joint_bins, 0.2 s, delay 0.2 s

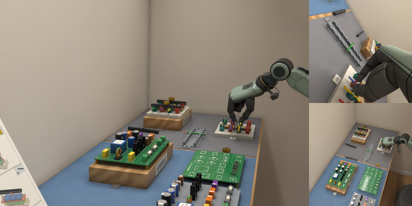R joints 9 -3 121 -9 -72 -19, 557 -108 931, 11 -36 -93, 99 5 10, 0, tips 20 44 148, 21 70 149, 8 53 89, -13 48 79. Torso joints 707. Base. Camera 399 1483 1320, 30 -93 -21, -95 -31 2

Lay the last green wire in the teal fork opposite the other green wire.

134 135 124 150 122 102 6 128 124 129 127 131 129 128 128 130 128 128 130 128 128 128 128
